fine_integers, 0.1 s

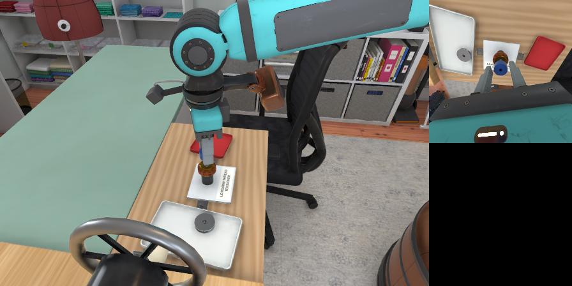R 824 409 850, 0 0 -100, 65 -76 0, 37. Camera 587 770 1242, 39 -65 -65, -87 -50 -2
82428,40868,85020,29438,10906,-43,3713

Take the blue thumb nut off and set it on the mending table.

82444,40829,84998,29516,10702,-30,3713
